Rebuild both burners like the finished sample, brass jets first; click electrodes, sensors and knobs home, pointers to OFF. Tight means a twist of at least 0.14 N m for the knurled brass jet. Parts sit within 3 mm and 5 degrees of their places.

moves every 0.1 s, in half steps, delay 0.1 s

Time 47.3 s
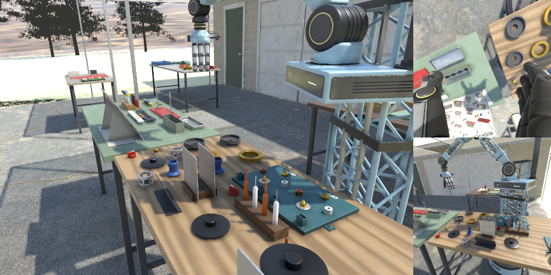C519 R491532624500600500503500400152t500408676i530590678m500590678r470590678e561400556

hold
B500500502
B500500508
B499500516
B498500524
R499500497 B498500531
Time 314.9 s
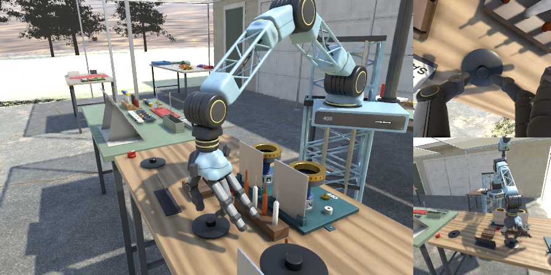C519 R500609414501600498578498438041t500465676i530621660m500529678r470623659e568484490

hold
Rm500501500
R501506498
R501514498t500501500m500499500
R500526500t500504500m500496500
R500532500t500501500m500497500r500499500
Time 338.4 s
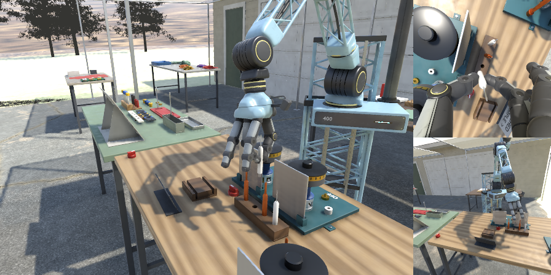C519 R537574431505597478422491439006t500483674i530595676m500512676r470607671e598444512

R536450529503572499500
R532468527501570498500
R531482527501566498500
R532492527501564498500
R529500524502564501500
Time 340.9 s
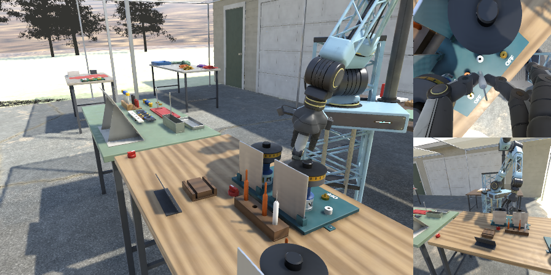C519 R573593461485598514546494589006t500483674i530595676m500512676r470608670e650440494

hold
hold
R495502502
R486508508501500498500e497510484
R474516514e493520472
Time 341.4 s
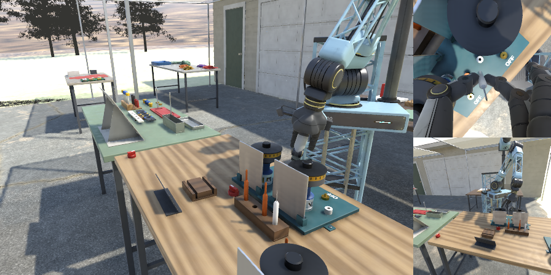C519 R572593462485598514546494589006t500483674i530595676m500512676r470608670e650441493

R466522515503500499500
R471526515
R479524509
R492518505
R497510501500500500500
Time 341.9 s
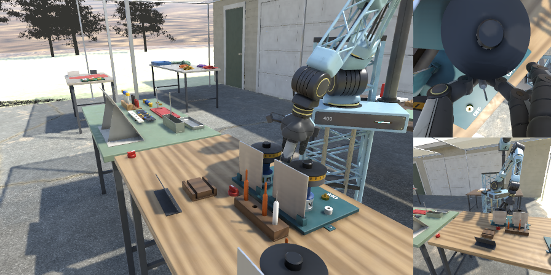C519 R565599465486598516546492588006t500483674i530595676m500512676r470608670e645446486

hold
Rm500446456
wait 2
R500502500
hold
R500504500
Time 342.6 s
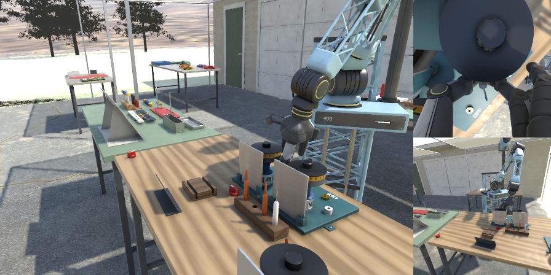C519 R565600465486598516546492588006t500483674i530595676m500512675r470608670e645446485

R500506500
R500510500
R502510501
R502510501
R500510500
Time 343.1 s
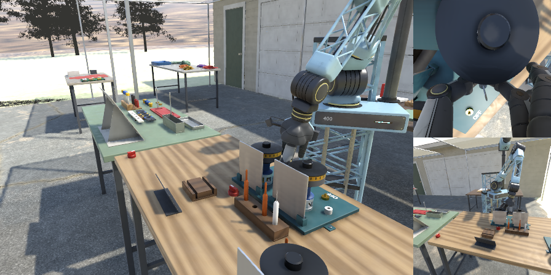C519 R565603465486598516546492588006t500483674i530595676m500512675r470608670e644447484

hold
R500502500
hold
hold
hold
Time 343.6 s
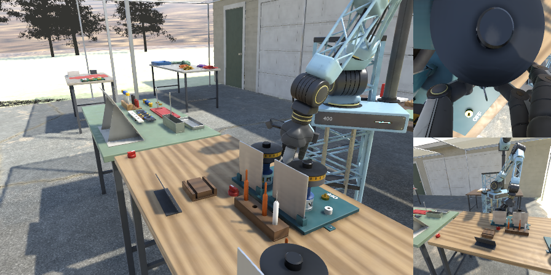C519 R565604465486598516546492588006t500483674i530595676m500512675r470608670e644448483

R500502500
R500506500
R500510500
R500512500t500536479m500446455
R500516500
R499520502
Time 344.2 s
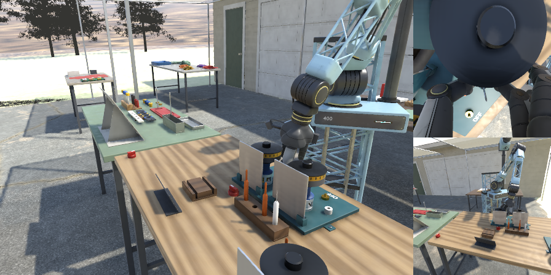C519 R565605465486598516546492588006t500483674i530595676m500512675r470608670e643449482

R500522500t500537477m500447459
R500526500
R502528501
R498500499
R500500500
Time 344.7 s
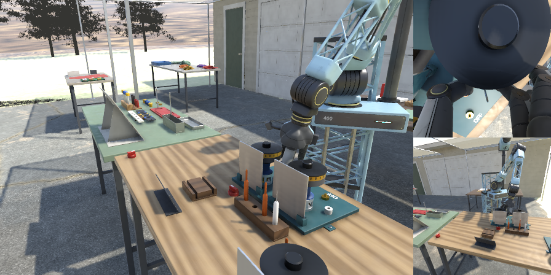C519 R565605465486598515546493588005t500485672i530595676m500514675r470608670e643449482

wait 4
R500500500
hold
hold
hold
Rt500532482m500452467
Rt500514494m500477490
Rt500499500m500499500
Rm500499500
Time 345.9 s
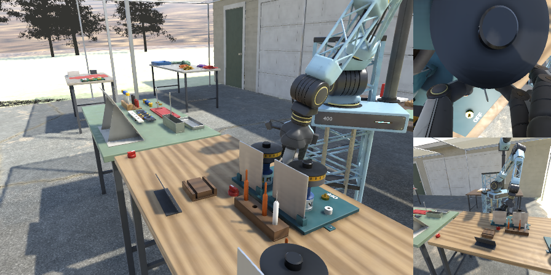C519 R565605465486598516546492588007t500484673i530595676m500514676r470608670e643449482

Rm500500499
Rt500500499m500500499
R500500500m500499499
R500488500t500497500m500502500
R501472503t500497500
R501442503
R502416501t500498501i500509496m500503501r500505497
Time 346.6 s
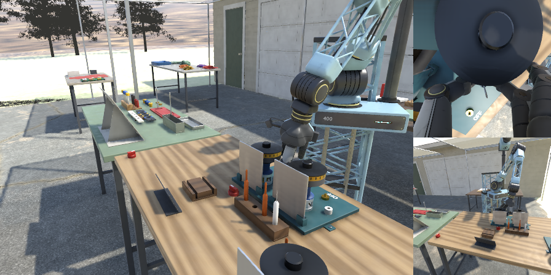C519 R565602465486598516546492588014t500480673i530595676m500517676r470608670e644447484

R497402490501492498500t500498501i500516492m500504501r500509494
R493402480500480496500t500497502i500520488m500504501
R481420459499460491500t500497502i500517488m500504501r500506495
R475446437499440487500t500497502r500509492
R470474420499428485500i500509493r500508493
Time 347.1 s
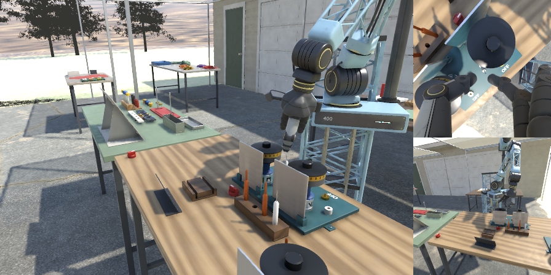C519 R563578461487598513531492595022t500477675i530614666m500522677r470616664e648437499

R468492415500424483500t500498500i500509492
R466498414502420484500t500499500i500505496r500503497
R464502409504416482500i500504496
R464502403506414483500i500502498r500501499
R462502396511408483500
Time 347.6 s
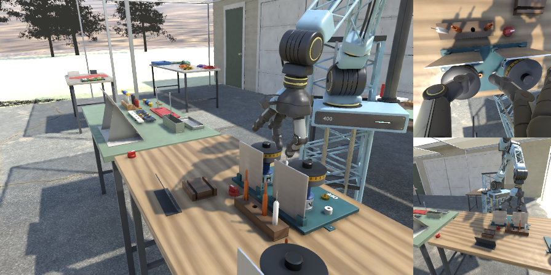C519 R555574438495600509458490590026t500474676i530623658m500523678r470624657e632442493

R462500392512402485500
R465504399513410488500
R472508415514424492500
R482522440510446497500
R490536464504468500500
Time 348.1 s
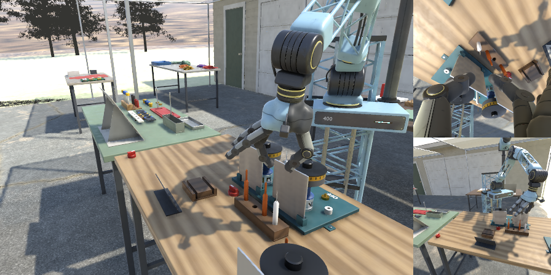C519 R545575411497598519404492528026t500474676i530624657m500523678r470625657e617459477

R495536485500486500500
R498526495
R500514500500500500500
hold
hold
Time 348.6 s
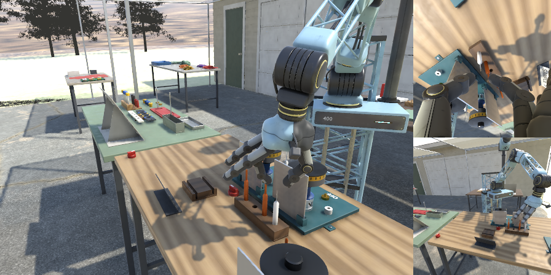C519 R543582406495598521401492513026t500474676i530625657m500523678r470625657e614465472

R499500502
hold
R500500500
R500502500
R500508500
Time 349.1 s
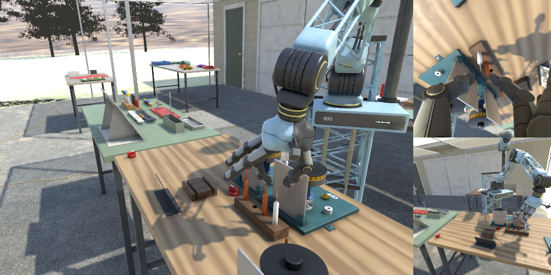C519 R543583406495598521401492513026t500474676i530625657m500523678r470625657e614465472

R500522500
R500538500
R500554500
R500568500
R502570501t500503500m500498500
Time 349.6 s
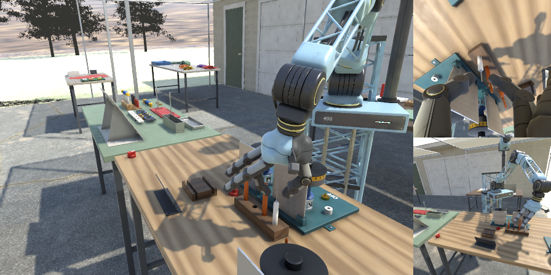C519 R543592406495598521401492513026t500474676i530625657m500523678r470625657e613469469

R502562501t500503499m500496499r500500501
R500546500t500516494i500495504m500476490r500497503
R500530500t500502500i500501500m500499500r500500501
R500516500t500506498i500499501m500492498r500499501
Rt500512496i500494505m500483494r500494505
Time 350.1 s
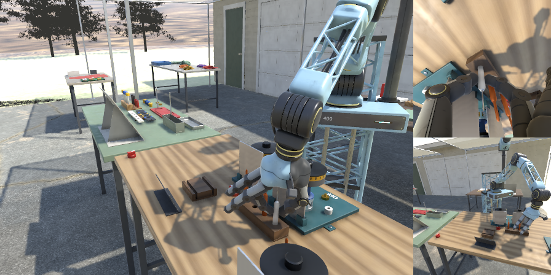C519 R543605406495598521401492513012t500480674i530623658m500515675r470624657e611475465

R500502500t500514494m500478490r500491508
Rt500515494i500492506m500478489r500492506
Rt500527486i500492506m500461475r500495503
Rt500535479i500492505m500451463r500496503
Rt500535478i500492505m500451462r500492505
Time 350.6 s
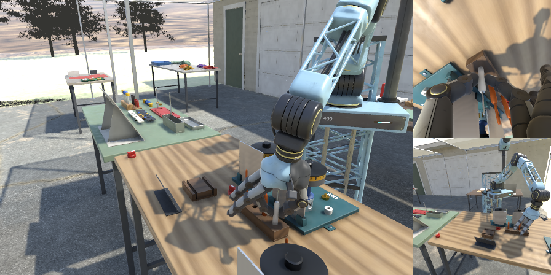C519 R543606406495598521401492513006t500483674i530613666m500512675r470612667e611476465

Rt500537478i500492505m500449461r500492505
Ri500492505r500495503
Ri500492505r500495503
R500498500i500491504r500495503
R500484500
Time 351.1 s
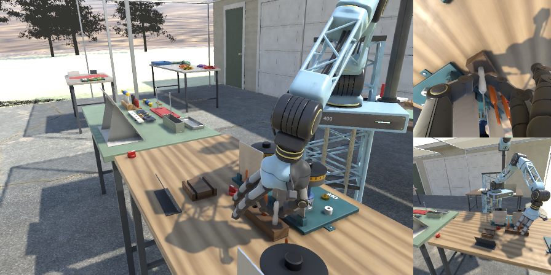C519 R543606406495598521401492513005t500484673i530601673m500513675r470604672e611476465

R500466500
R500438500t500536479i500498501
R500414500
R500400500
R503396503500496500500
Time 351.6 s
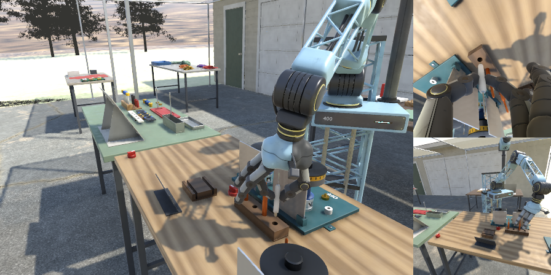C519 R543591406494598520401492513005t500484673i530595676m500513675r470601674e613470468

R519396507500486500500
R537398514500474500500
R564414524503454499500
R584434532503438499500
R601460538503428499500
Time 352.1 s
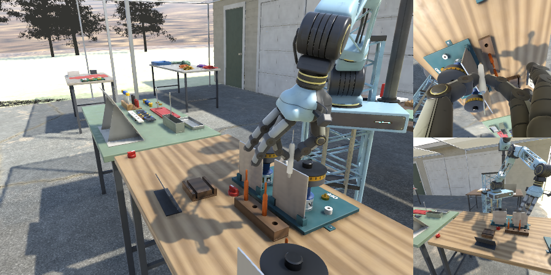C519 R554565410489598518401492486005t500484673i530595676m500513675r470601674e622454481

R612482544501420498500
R610506544503420499500
R602520541503426499500
R584542532503440497500
R559562524501456498500
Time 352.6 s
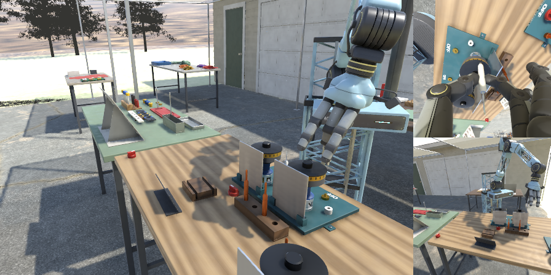C519 R582565420479598507435492424005t500484673i530595676m500513675r470601674e635436503

R531578514501476498500
R515586506501490498500
R504584501
R499574502
R499552502m500448460r500499500
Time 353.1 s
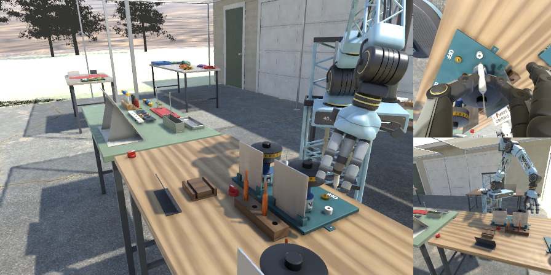C519 R588586423479598505449493415005t500484673i530594676m500513675r470601674e635439498

R500532500
R500514500
Rr500497501
hold
Rr500496501
R500500500
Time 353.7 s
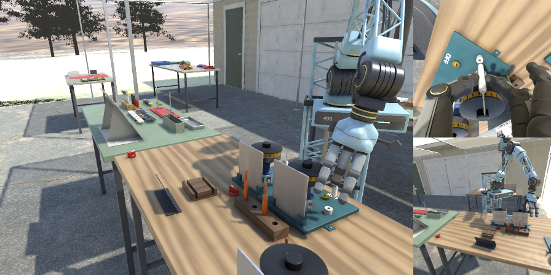C519 R588593423479598505448493415005t500484673i530594676m500512675r470597675e634442493

R497506501
R497512503
R493522506
R491530507499500502500e490510488
R494528504
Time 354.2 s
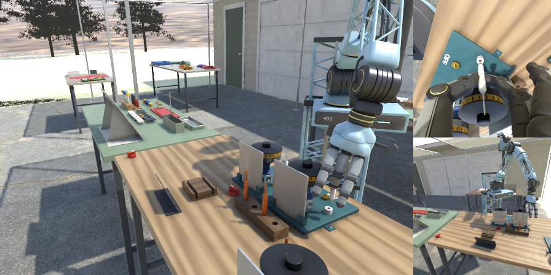C519 R587596424479598505448493415005t500484673i530594676m500512675r470595676e634443492

R497520501
R500510500
hold
hold
hold
hold
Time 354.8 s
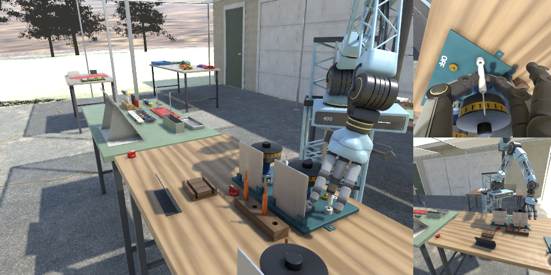C519 R587600424479598504448492415005t500484673i530594676m500512675r470595676e632445489

hold
R500500500
R500504500
R500508500
R499510502
R499510502
R500508500
R500508500
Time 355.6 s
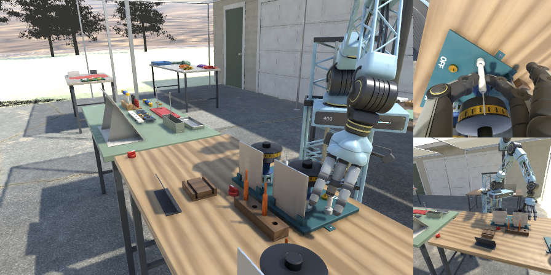C519 R587602424479598504448492415005t500484673i530594676m500512675r470595676e632446488

R500506500
hold
Rt500535480m500448459
hold
hold
R500504500
